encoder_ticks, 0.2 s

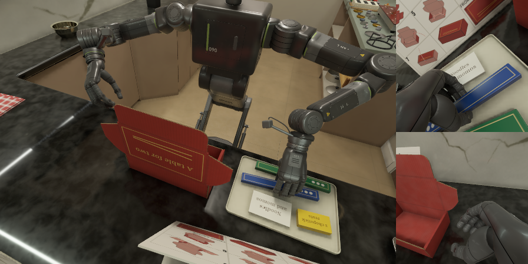R joints 35 68 -21 113 86 -57 44, 467 -254 174, 0 64 -77, 100 1 0, 30, tips 15 25 124, 22 69 125, 4 69 125, -12 70 121, -28 72 109. L joints 86 72 -102 114 46 -53 64, 468 339 19, 0 0 -100, -100 -8 0, 28, tips 16 -26 124, 21 -68 125, 3 -68 125, -13 -68 122, -28 -64 109. Torso joints 291. Base. Camera 919 213 621, -67 -24 -71, -37 93 4
2441,2821,1809,3337,3031,1398,2543,30,15,25,124,22,69,125,4,69,125,-12,70,121,-28,72,109,3025,2872,883,3347,2573,1449,2777,28,16,-26,124,21,-68,125,3,-68,125,-13,-68,122,-28,-64,109,291,0,0,2048

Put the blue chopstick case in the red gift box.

2440,2822,1810,3337,3031,1398,2543,30,15,25,124,21,70,125,4,69,125,-12,70,121,-28,72,109,3071,2881,917,3376,2639,1391,2736,13,16,-37,122,21,-61,123,4,-65,124,-13,-66,121,-28,-65,109,291,0,0,2048
